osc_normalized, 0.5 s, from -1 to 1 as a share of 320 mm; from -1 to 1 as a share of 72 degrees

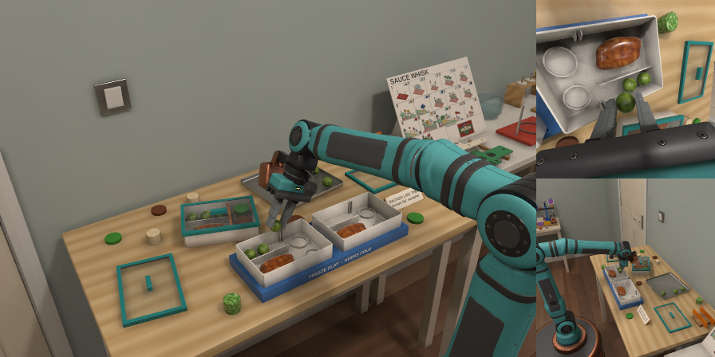R 543 100 104, 1 45 -89, 1 89 45, 29. Base. Camera -297 609 812, 74 -43 -51, -52 -85 -4

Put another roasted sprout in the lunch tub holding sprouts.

[-0.001, -0.003, -0.134, 0.000, 0.000, 0.007, 0.48, 0.000, 0.000, 0.000]
